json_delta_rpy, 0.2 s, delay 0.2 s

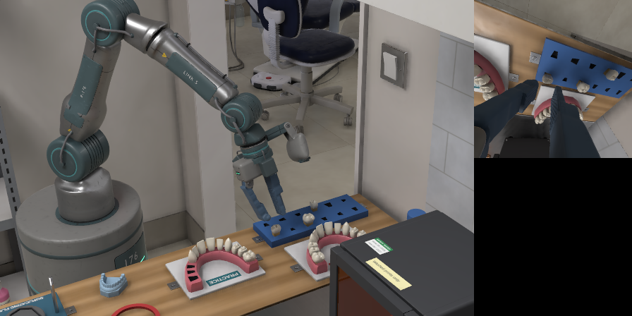R 607 -16 74, 35 -3 -94, 56 81 18, 27. Camera 1175 -1347 958, -40 80 -46, 90 43 -4

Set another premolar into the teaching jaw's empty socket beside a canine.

{"arm": {"position": {"x": 3.2, "y": -0.7, "z": -9.1}, "rotation": {"roll": 0.0, "pitch": 0.1, "yaw": 0.5}}}
